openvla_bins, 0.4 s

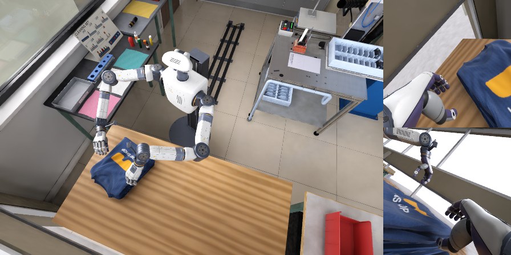R -577 161 1304, 21 97 15, 14 12 -98, 58, tips 15 11 124, 21 83 125, 4 83 125, -13 84 121, -28 86 110. L -328 280 1136, 0 48 88, 65 -67 36, 50, tips 14 -14 124, 21 -79 125, 4 -79 125, -13 -80 121, -28 -81 110. Base. Camera 1333, -1 -48 -88

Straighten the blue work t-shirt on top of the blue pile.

137 139 128 128 128 128 154 128 128 128 128 128 128 128 128 128 128 128 128 128 128 128 128 128 128 128 128 128 133 128 128 128 128 128 128 128 128 128 128 128 128 128 128 128 128 128 128
